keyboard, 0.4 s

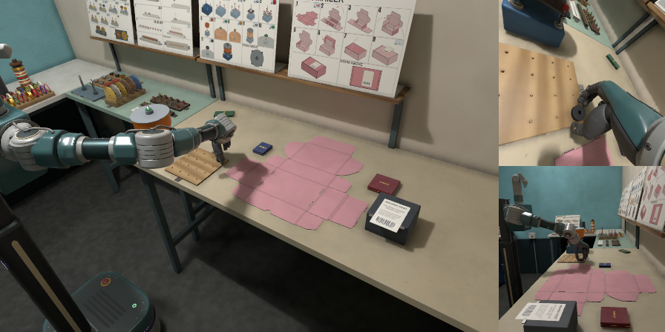R -191 808 1156, 0 100 1, -29 -1 96, 44, tips 15 18 124, 24 76 125, 6 76 125, -10 40 66, -21 39 60. Base. Camera 834, -6 60 80, 100 9 0

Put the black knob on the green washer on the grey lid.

> f1 x9 thumb 0 5 0 index 0 -4 0 middle 0 -5 0
